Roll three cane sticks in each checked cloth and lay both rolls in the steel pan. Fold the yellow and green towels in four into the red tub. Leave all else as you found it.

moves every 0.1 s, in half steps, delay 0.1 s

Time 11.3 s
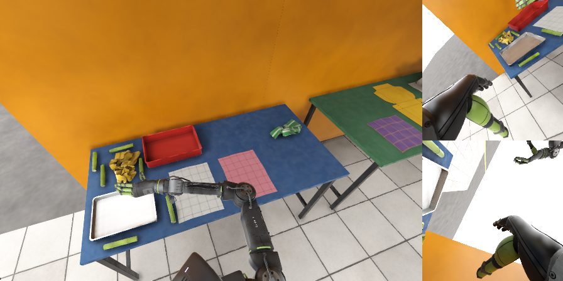C549 R407707369428523565431485429096t515488623i521606624m504606625r487607622l472604602e532707350 L349697235500600500533500406096t515512623i521394624m504394625r487393622l472396602e397694171

R507582494456506459500e469532490
R513576484457500462500e469528490
R518568475458498464500e476524491
R524560471460496465500e478518491
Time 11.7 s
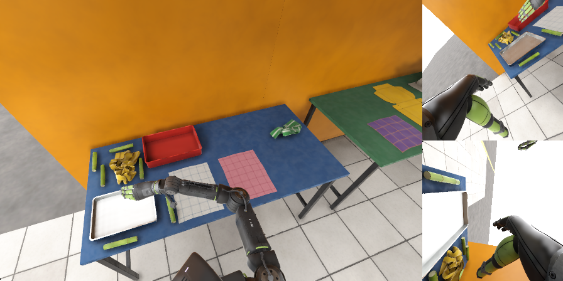C549 R409726367443562553424484437096t515488623i521606624m504606625r487607622l472604602e526713348 L349697235500600501533500406096t515512623i521394624m504394625r487393622l472396602e397695171

R531550471459496467500e480516492
R535538477460498470500e483510493
R539530487465500469500e487504495
R542522497469504471500e490494498
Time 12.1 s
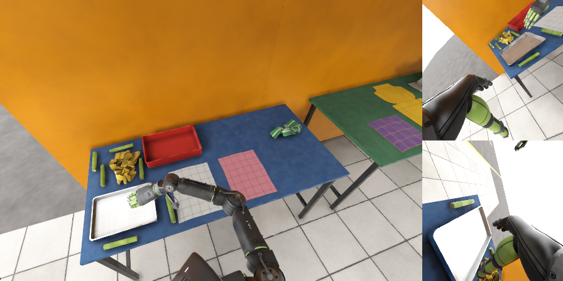C549 R415737361458585532422484439096t515488623i521606624m504606625r487607622l472604602e524716347 L349697235500600501533500406096t515512623i521394624m504394625r487393622l472396602e397694171

R545516505470510471500e494492500
R547506516472516472500e496488500
R547502523476520473500e501484503
R544500526480522475500e501482503
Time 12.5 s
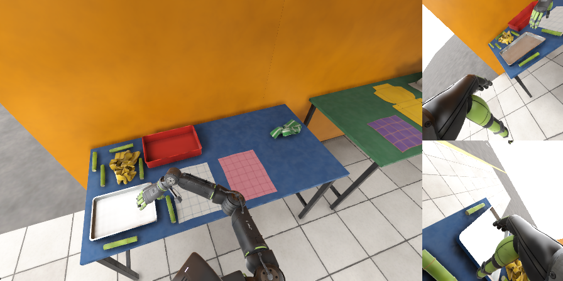C549 R426741361479597513415489448096t515488623i521606624m504606625r487607622l472604602e523715347 L349697235500600501533500406096t515512623i521394624m504394625r487393622l472396602e397694171

R540498524485520479500e499484504
R533494519489516483500
R525494514492512488500
R517496511495510492500
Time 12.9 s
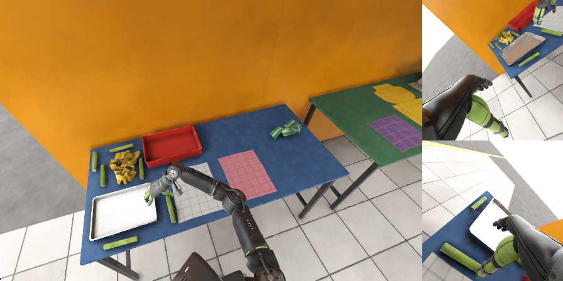C549 R435741366497600502407498464096t515488623i521606624m504606625r487607622l472604602e524711348 L349697235500600501533500406096t515512623i521394624m504394625r487393622l472396602e397695171

R510498506
hold
R503498499500500500500
hold
hold
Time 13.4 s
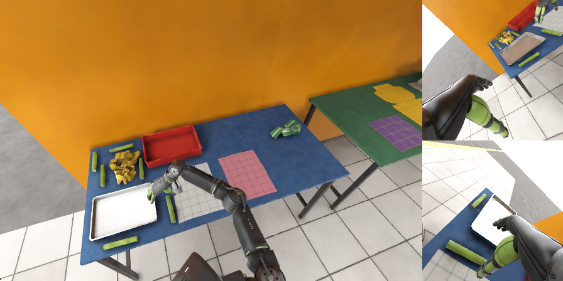C549 R437741367500600500406500467096t515488623i521606624m504606625r487607622l472604602e524710348 L349697235500600501533500406096t515512623i521394624m504394625r487393622l472396602e397695171

hold
hold
hold
R504496501
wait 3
R501502498t500508501i500493501m500492500r500492500l500494503 L511498517t500492501i500507501m500508500r500508500l500506503
R501506498t500512501i500488501m500488500r500488500l500491505 L519500540t500489501i500512501m500512500r500512500l500509505
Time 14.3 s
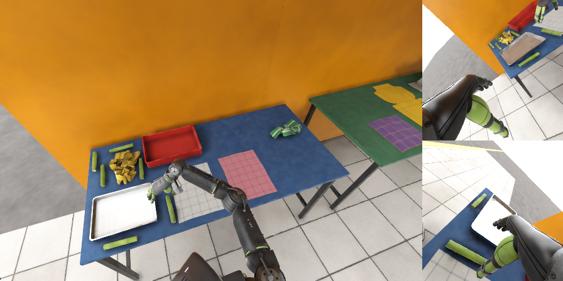C549 R437741367500600500406500467096t515488623i521606624m504606625r487607622l472604602e524710348 L349697235500600501533500406096t515512623i521394624m504394625r487393622l472396602e397695171

R502508501t500512501i500487501m500488500r500488500 L527502562502502501500t500488501i500513501m500512500r500512500
R504510501t500512500i500488500m500488500r500488500l501494503 L534506578504502501500t500488500i500512500m500512500r500512500l501506503
R504512501t500512500i500489500m500488500r500488500l501492503 L536510583t500488500i500511500m500512500r500512500l501508503
R503512499t500512500i500489500m500488500r500488500l501490502 L536514583504502501500t500487500i500511500m500512500r500512500l501510502
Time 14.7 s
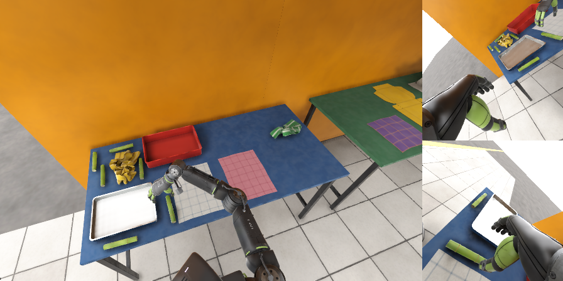C549 R437742367500600500406500467076t515501624i521591626m504593625r488593622l472595607e524711348 L354698247500600502532502405076t515499624i521409626m504407625r488407622l472405607e394694173

R503512499t500506500i500498500m500499500r500494500 L535518582t500498500i500501500m500504500r500506500
R501512498t501517499i500492500m500496500r500496500l500494500 L535522582504502501500t500490500i500504500m500502500r500505500l500507500
R500512500t500504500i500498500m500498500 L535526580504502501500t500497500i500504500m500505500r500504500
R503510499t501515498i500490499m500493499 L536530578504502501500i500504500m500505500r500504500l500504500
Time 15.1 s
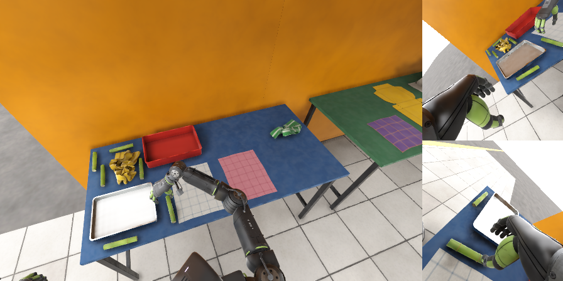C549 R437745367500600500406500467055t515514624i521583626m504585625r488582622l473585609e525713348 L361702265499600503531503405058t515489625i521416626m504417625r488418622l473415609e387692179

R503510499t499494500i500501500m500498500 L534534578504502500500t500499500m500501500
R503510499 L533536575504502500500t501484498i500508499m500503499
R503512499 L532540573506500502500t500500499i500501500m500501500
R503510499 L530544572506500502500t500491498i500506499m500505499
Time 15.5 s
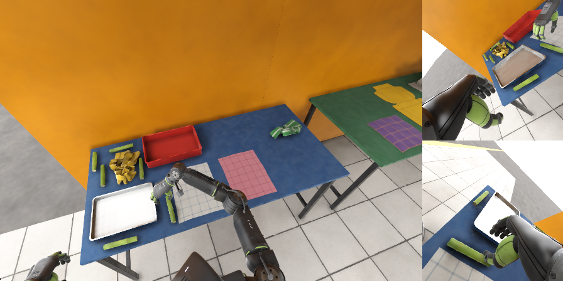C549 R437749367500600500406500467049t515516624i521579626m504580625r488581622l473583609e525715347 L368711285499600506530506405041t516479624i521424625m504421625r488421622l473419609e378691190

R503510499 L529546569504502501500t499507500i500497500m500500501
R503510499 L529548569504502501500t500504501
R503512499498500499500 L528552567504502501500t500506501
R503510499 L527554564506502502500
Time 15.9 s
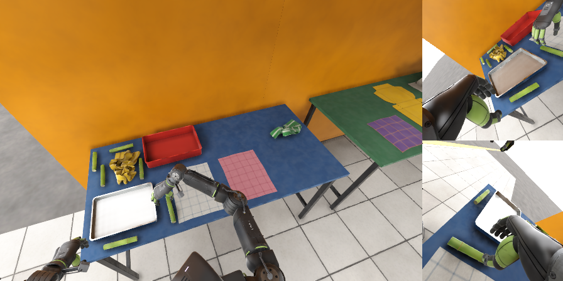C549 R437752367500600500406500467051t515514624i521580626m504580625r488581622l473583609e525717347 L374722301498600508529508405045t515482624i521423625m504422626r488421622l473419609e370694202

R501510498 L524560559506502502500
R503510499 L523566552506504502500
R503510499 L519570546507504503500
R503510499 L516572541508502501500
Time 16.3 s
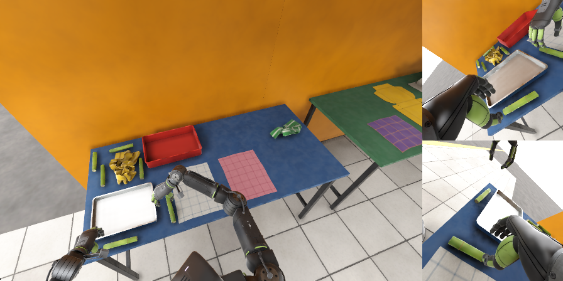C549 R437754367500600499406500467051t515514624i521580626m504580625r488581622l473583609e525718347 L378735313497599511527512404047t515484624i521422625m504422626r488421622l473419609e366698211

R503510499 L516568532506502500500
R503508499 L512558524506502502500
R503504497 L508542518504502501500
R503502497 L506530511
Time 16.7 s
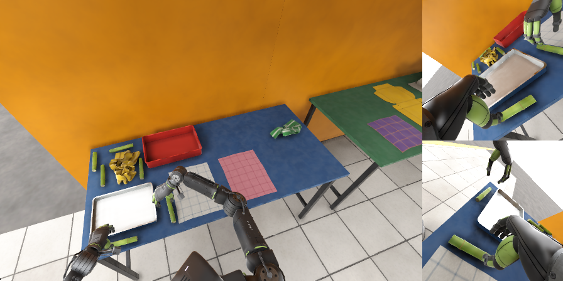C549 R437757367500600499406500467051t515514624i521580626m504580625r488581622l473583609e525719346 L380750321496599516525516405047t515484624i521422625m504422626r488421622l473419609e364703217

R503500499 L504514506502500501500
hold
hold
hold
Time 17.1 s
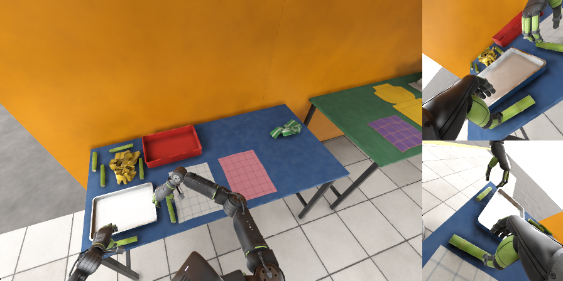C549 R437757367500600499406500467051t515514624i521580626m504580625r488581622l473583609e525720346 L381754322496598517525517405047t515484624i521422625m504422626r488421622l473419609e364705219

hold
hold
L503494497
hold
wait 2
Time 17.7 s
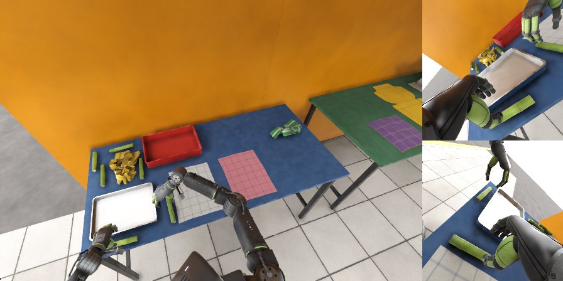C549 R437757367500600499406500467051t515514624i521580626m504580625r488581622l473583609e525720346 L381754322496598517525517405047t515484624i521422625m504422626r488421622l473419609e364704219

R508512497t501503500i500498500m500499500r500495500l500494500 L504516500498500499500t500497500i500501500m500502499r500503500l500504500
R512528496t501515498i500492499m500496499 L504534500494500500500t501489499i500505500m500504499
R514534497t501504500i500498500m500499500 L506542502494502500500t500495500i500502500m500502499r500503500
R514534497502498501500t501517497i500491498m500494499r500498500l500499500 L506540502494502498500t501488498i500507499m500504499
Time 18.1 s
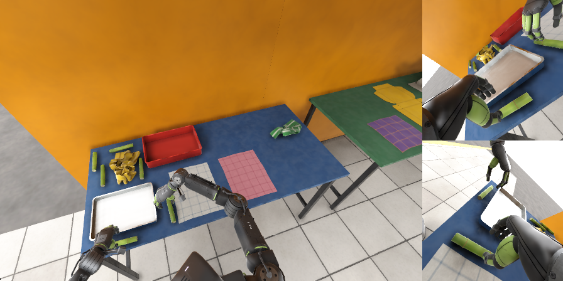C549 R439762367500600499406500467038t515523623i521575625m504578625r488577622l473578609e527723346 L381760322496599514524514404037t516477624i521425625m504425625r488424622l473423609e364707221

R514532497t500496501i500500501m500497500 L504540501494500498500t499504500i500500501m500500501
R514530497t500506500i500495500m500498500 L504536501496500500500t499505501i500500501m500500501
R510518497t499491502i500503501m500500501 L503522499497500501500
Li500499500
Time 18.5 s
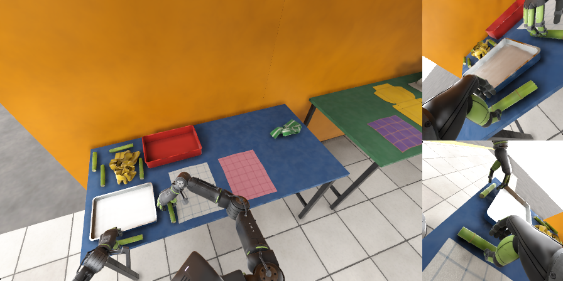C549 R441769366500600500406500466034t515525624i521572625m504575625r488576622l473578609e529726345 L382768323497599510524510404040t515480624i521426626m504425626r488425622l473423609e363709223

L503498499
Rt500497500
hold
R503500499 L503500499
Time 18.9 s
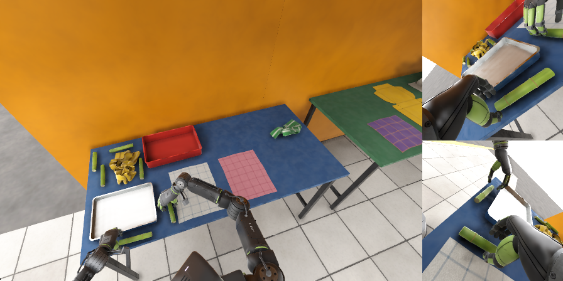C549 R441769366500600500406500466041t515519625i521575626m504575626r488576622l473578609e529726345 L382768323497599510524510404041t515481625i521425626m504425626r488425622l473423609e363710223

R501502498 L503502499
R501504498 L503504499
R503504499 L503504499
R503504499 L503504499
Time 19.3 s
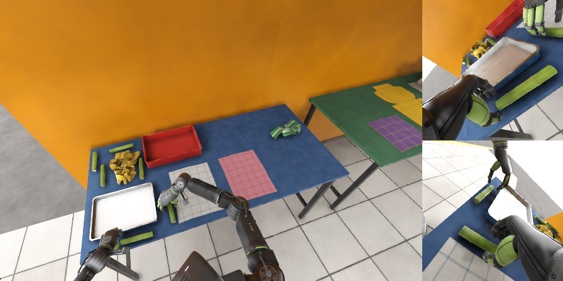C549 R441770366500600500406500466042t515518624i521575626m504575626r488576622l473578609e529727345 L382770323497599510524511404041t515481625i521425626m504425626r488425622l473423609e364710224

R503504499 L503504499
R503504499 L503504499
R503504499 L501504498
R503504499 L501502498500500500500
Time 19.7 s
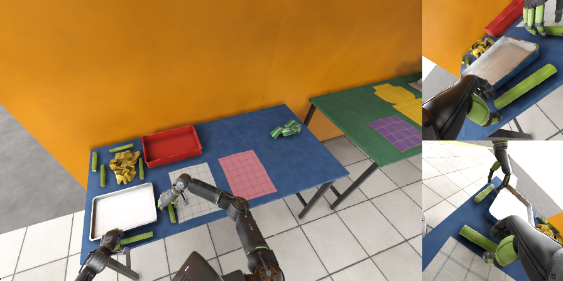C549 R441771366500600500406500466042t515518624i521575626m504575626r488576622l473578609e529728345 L382771323497599510524510404041t515481625i521425626m504425626r488425622l473423609e363710224

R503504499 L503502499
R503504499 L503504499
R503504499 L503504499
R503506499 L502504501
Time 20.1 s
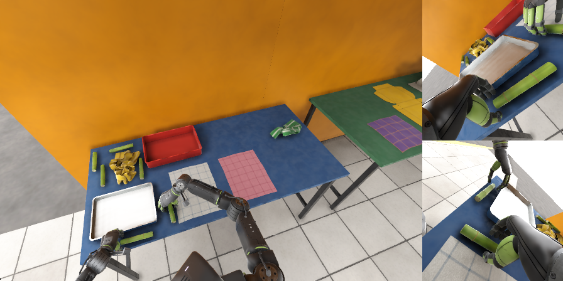C549 R441772366500600500406500466042t515518624i521575626m504575626r488576622l473578609e529728345 L382772323497599510524510404041t515481625i521425626m504426626r488425622l473423609e364711224

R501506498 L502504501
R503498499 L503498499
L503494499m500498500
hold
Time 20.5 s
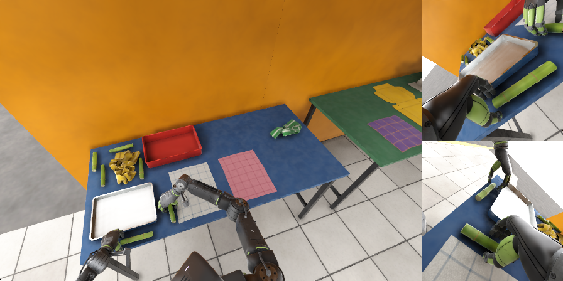C549 R441773366500600500406500466042t515518624i521575626m504575626r488576622l473578609e529729345 L382773323497599510524510404041t515481625i521425626m504426626r488425622l473423609e364711224

hold
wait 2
L507490503m500501500
L513482505
L527478508
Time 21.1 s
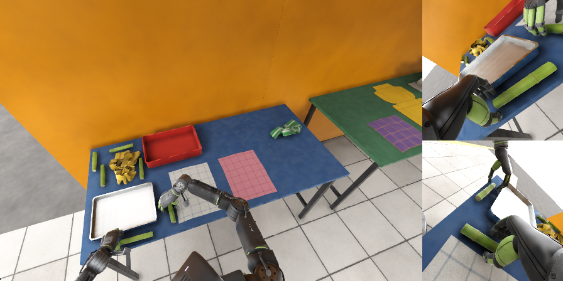C549 R441773366500600500406500466042t515518624i521575626m504575626r488576622l473578609e529729345 L382771323497599510524510404041t515481625i521425626m504425625r488425622l473423609e363711225

L539482511
L545488511
L547494512
L549496513
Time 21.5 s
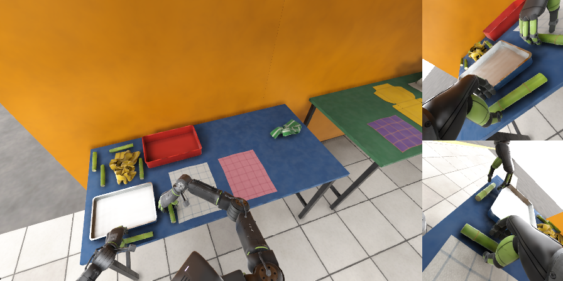C549 R441773366500600500406500466042t515518624i521575626m504575626r488576622l473578609e529729345 L390769326497599510524510404041t515481625i521425626m504426625r488425622l473423609e363715230

L547498512
L541504510
L532510506
L523512502
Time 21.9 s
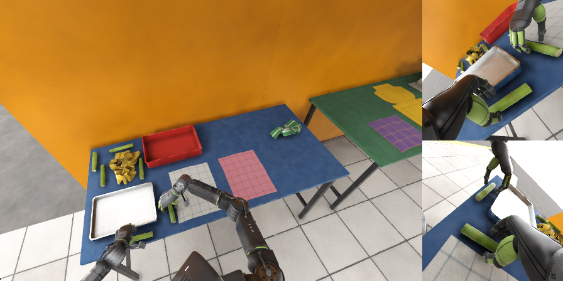C549 R441773366500600500406500466042t515518624i521575626m504575626r488576622l473578609e529729345 L398769328497599510525510404041t515481625i521425626m504426625r488425622l473423609e364719235

L516510502
hold
hold
L503498499
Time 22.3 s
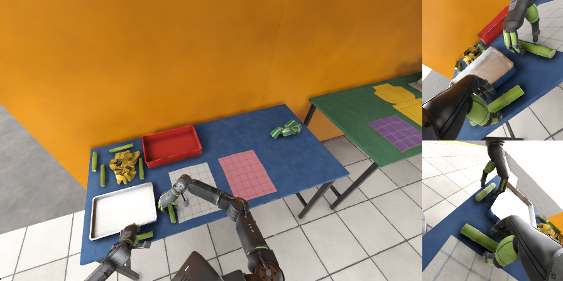C549 R441773366500600500406500466042t515518624i521575626m504575626r488576622l473578609e529729345 L402772329497599510524510404041t515481625i521425626m504426625r488425622l473423609e365722238

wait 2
L503500499
R503502499 L503502499
R503504499 L503504499
L501504498
R503502499 L501504498
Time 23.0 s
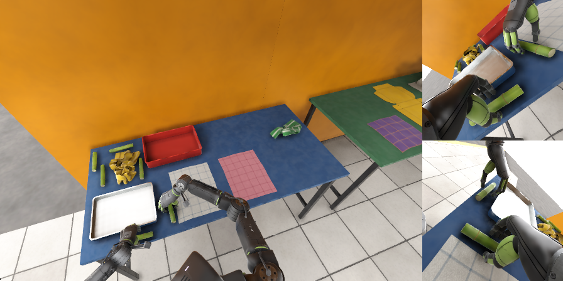C549 R441774366500600500406500466042t515518624i521575626m504575626r488576622l473578609e529729345 L402773329497599510524510404041t515481625i521425626m504426625r488425622l473423609e365722238

R503502499 L503504499
R503502499 L503502499
R502502501 L503502499
R503504499 L503504499
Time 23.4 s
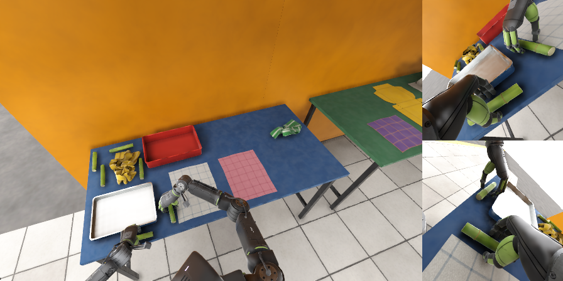C549 R441775366500600500406500466042t515518624i521575626m504575626r488576622l473578609e529729344 L402774329497599510524510404041t515481625i521425626m504426625r488425622l473423609e365723238

R503502499 L503504499
R503498499 L503498499
hold
Lt501500500
hold
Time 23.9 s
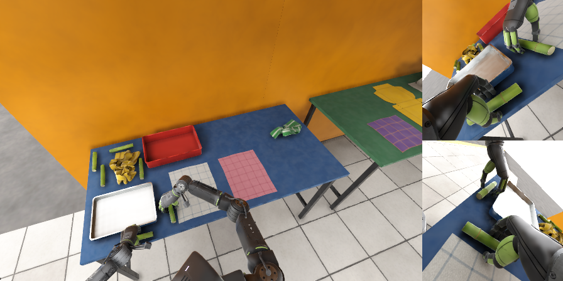C549 R441775366500600500406500466042t515518624i521575626m504575626r488576622l473578609e529730344 L402774329497599510524510404041t515481625i521425626m504426625r488425622l473423609e365723238

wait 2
R503494499 L501494496
R503492499 L501492496
hold
R503496499
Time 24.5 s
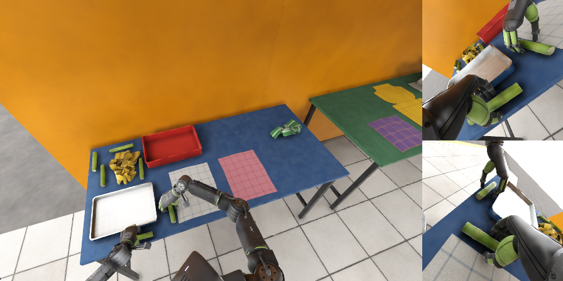C549 R441775366500600500406500466042t515518624i521575626m504575626r488576622l473578609e529730344 L402774328497599510524510404041t515481625i521425626m504426625r488425622l473423609e365723237

hold
hold
Rt500512500i500487500m500488500r500488500l500488500 Lt500487500i500513500m500512500r500512500l500512500
Rm500487500
Rt500512500i500486500m500487500r500487500l500488500 Lt500488500i500514500m500513500r500512500l500512500
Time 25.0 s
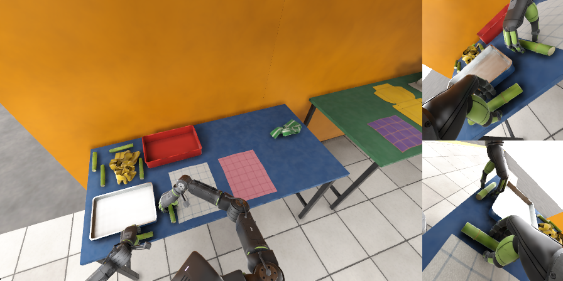C549 R441775366500600500406500466031t515523625i521569626m504570626r488570622l472572609e529729344 L402774328497599510524510404030t515476625i521431626m504431626r488430622l473429609e365723238

Rt500504500i500499499m500497499r500494500 Lt500499499i500503499m500501499r500507500l500506500
Rt501508497i500496498r500499499l500495500 Lt500490497i500505498m500501499r500501499l500504500
Rt502517495i500493497m500498498r500498499 Lt501482494i499508497m500502498r500502499
Rt502522493i499489497m500496498r500497499 Lt502476492i499511496m500504498r500502499
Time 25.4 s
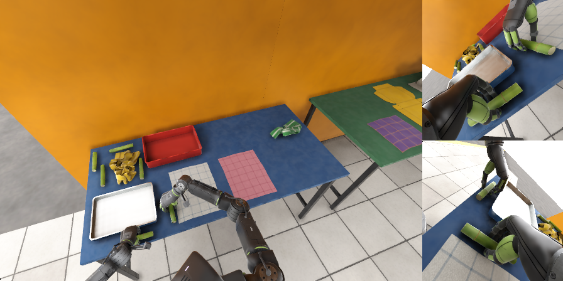C549 R441775366500600500406500466023t516527624i521565625m504565625r487564622l472562609e529729344 L402774328497599510524510404023t515473625i521435626m504435625r487436622l473438609e365723238

Ri499488497m500495498r500498499 Lt501479493r500502499l500501500
Ri499487497m500494498r500497499l500499500 Lt501479494i500513496m500506498l500502500
Rt500519494i500487496 Lr501503499
Rr501498499 L503496499r501502500l500501500
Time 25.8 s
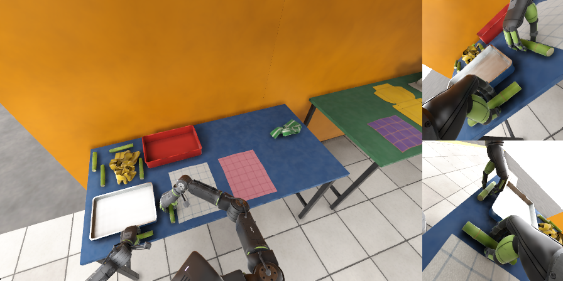C549 R441775366500600500406500466021t516528624i521565626m504565625r487564622l472561609e529729344 L402774328497599510524510404022t516472624i521435626m504436625r487436621l473440609e365723238

Rt500520494
hold
hold
hold
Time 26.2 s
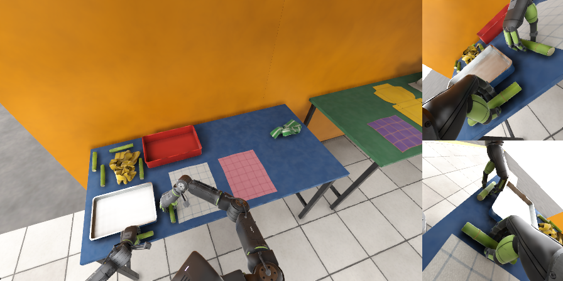C549 R441775366500600500406500466021t515528624i521564626m504564625r488564621l472560609e529729344 L402774328497599510524510404022t516472624i521435626m504436625r488436622l473440609e365723238

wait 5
R501496498
hold
hold
Lt500480493r500503499
hold
R503496497 L503496499
R503488497 L503488499
R503478499 L503476497
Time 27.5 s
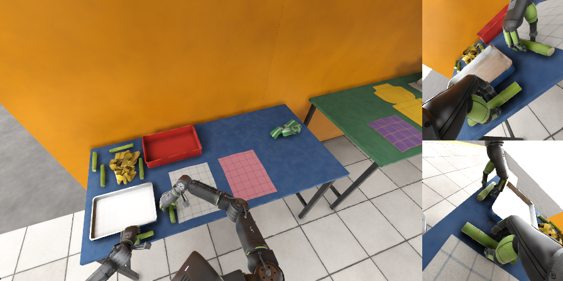C549 R441774366500600500406500466021t515528624i521564626m504564625r488564621l472560609e529729344 L402773328497599510524510404022t516472624i521435626m504436625r488436622l473440609e365722238

R503464499 L501464496
R503456499 L501456496
R503452499 L501452498
R503452499 L501454496
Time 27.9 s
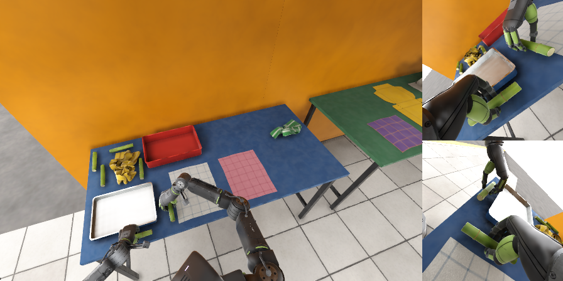C549 R441767366500600500406500466021t515528624i521564626m504564625r488564621l472560609e529726346 L402766328497599510524510404022t516472624i521435626m504436625r488436622l473440609e364719237

R504458500 L503458497
R503464499 L503464497
R503472497 L503472499
R503478497 L503480499
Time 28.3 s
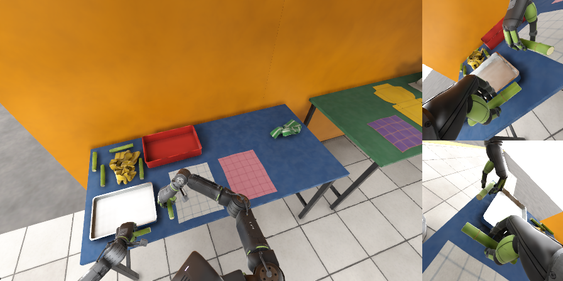C549 R441759366500600500406500466021t515528624i521564626m504564625r488564621l472560609e529723347 L402758328497599510524510404022t516472624i521435626m504436625r488436622l473440609e364718238

L503488499t499480494m501505498
hold
hold
hold
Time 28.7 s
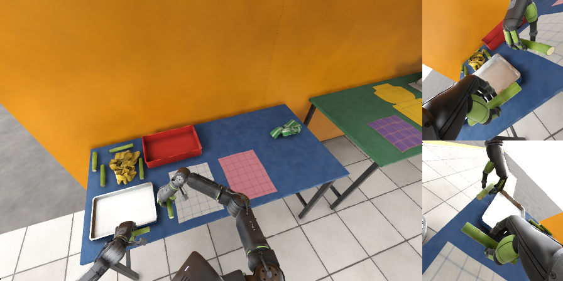C549 R441757366500600500406500466021t515528624i521564626m504564625r488564621l472560609e529722347 L402756328498599510524510404022t515472624i521435626m504436625r488436622l473440609e364717238

R518494509499508502500 L511496511
R537490521499516502500t499520493m501495498r500499500 L521494528
R560488534500524500500 L533492543502500501500
R574488542500530500500e572494509 L541490555
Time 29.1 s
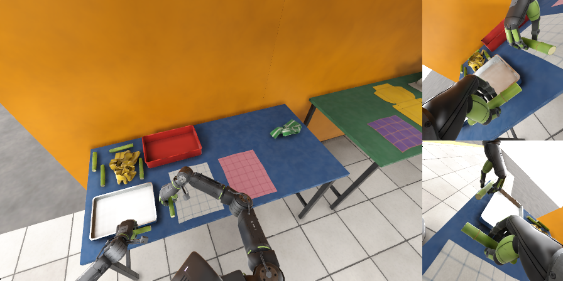C549 R445756368500600500404500472021t515528624i521564626m504564625r488564621l472560609e534722348 L404756331498599510524510404022t515472624i521436626m504436625r488436622l473440609e364719242

R580488544500532500500 L546492559502500501500
R580488542500532500500 L547492557504500501500
R580490542500532500500 L545494554e530516576
R582494543500534500500 L548494553504500501500e533510575
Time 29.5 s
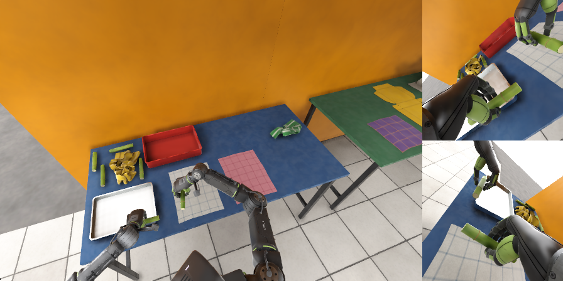C549 R461754378500600500400500495021t514528624i521564626m504565625r488565622l472560609e550722348 L413755343497599511524512404022t515472624i521436626m504436625r488436622l473440609e369725259

R583494541500534500500 L551496552
R583496541500534500500 L553496551
R581496540500534500500t501520494r500497499 L553496551504498501500
R584498539500534500500 L555498547
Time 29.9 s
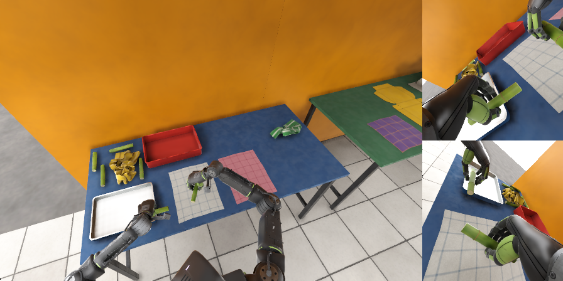C549 R481754388500600500403500524021t514528624i521564626m504565625r488565622l472560609e568721345 L425754357497599513525513404022t515472624i521436626m504436625r488436622l473440609e379728278

R582496536500532500500 L555500545
R582498536500534500500e556490479 L555500545
R582500536502534501500e554488478 L556502543500498500500
R583504535502534501500 L556504543
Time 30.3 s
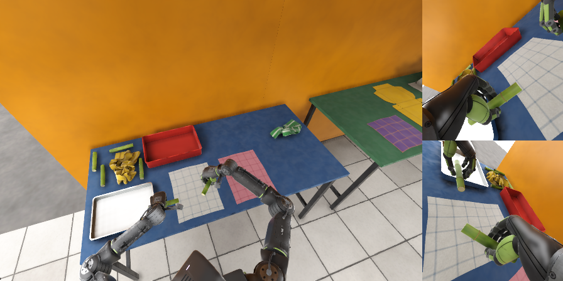C549 R497753395499600500411499545021t514528624i521564626m504565625r488565622l472560609e578720342 L435755366496599513525514404022t515472624i521436626m504436625r488436622l473440609e387729287

R582508532501534503500 L557508541502498501500e555498547
R581510534503534503500 L557508541e554498543
R581512534504534501500t502520494 L558510540503498499500e558500540
R580516531504534501500 L558512538501498498500
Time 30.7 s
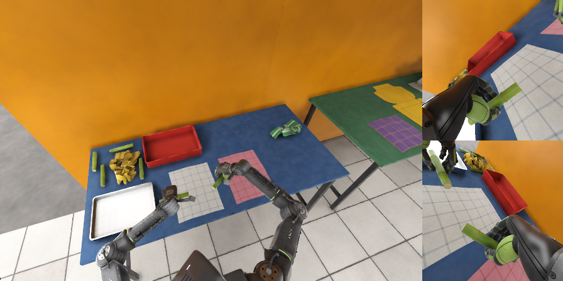C549 R515756403497600502425497566021t514528624i521564626m504565625r488565622l472560609e589719336 L448757376496599513527514405022t515472624i521436626m504436625r488436622l473440609e399729298

R581516529504534501500 L559512536500498500500
R581520529504534501500 L557514535502498501500t501479494i499512497r500504499
R581522529502534501500 L558514533503498499500
R577524528501532503500 L559516531
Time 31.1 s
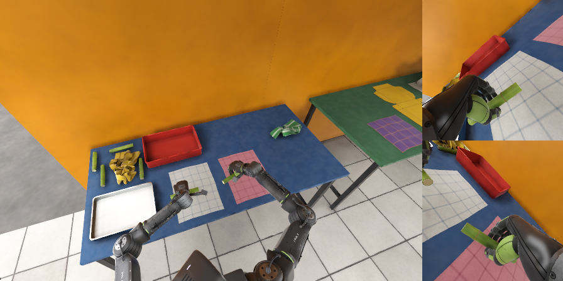C549 R533760411497600505445494583021t515528624i521564626m504565625r488565622l472560609e596719330 L461761385496599513528514405022t515472624i521436626m505436625r488436622l473440609e413729305

R569520522504528501500 L553516525500498500500e560492521
R559518519504524501500 L544512519e550480521
R542512512502518501500 L533506515e537480516
R529508507500514500500 L522504509e526486510
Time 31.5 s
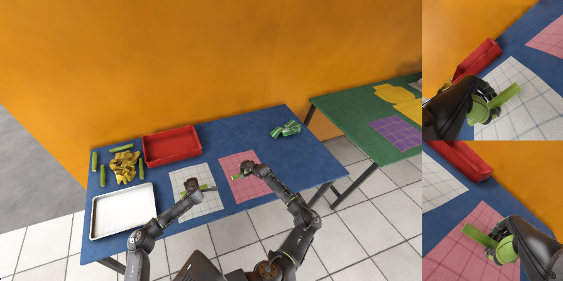C549 R550766417497600508466492594021t515528624i521564626m504565625r488565622l472560609e600720326 L474765392495599513530514405022t515472624i521436626m504436625r487437622l473440609e427727310

R514502503 L510502502e515492506
L503498499
hold
L499496497
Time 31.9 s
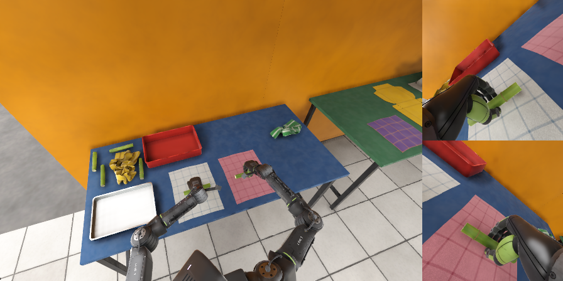C549 R553767418497600508470492595021t515528624i521564626m504565625r488565622l472560609e600720326 L476766393496599513530514405022t515472624i521436626m504436625r487437622l473440609e428726311

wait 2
R497496497 L497498497
R495494496 L495498496
hold
R497496497
hold
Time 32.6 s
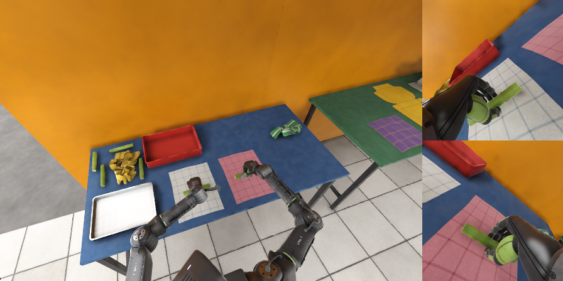C549 R553767418497600508470492595021t515528624i521564626m504565625r488565622l472560609e600720326 L476766393496599513530514405022t515472624i521436626m504436625r487437622l473440609e428726311

hold
R498506499 L499508497
R498516499 L499518497e504500501
R499522497 L499524497e502498501
R501520498 L496520499e502498501
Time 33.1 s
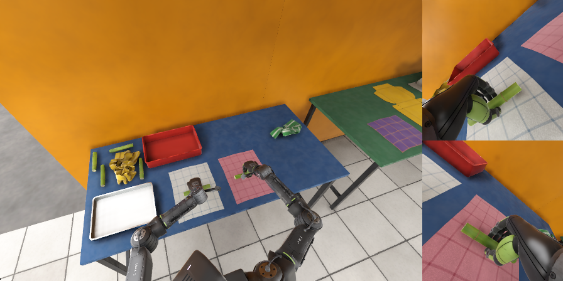C549 R552770418497600508470492595021t515528624i521564626m504565625r488565622l472560609e600721326 L476769393496599513530514406022t515472624i521436626m504436625r487437622l473440609e428726311

Rt503520494 L497510497e502498501
R499500497 Le504500501
Li500512496m500504499
hold
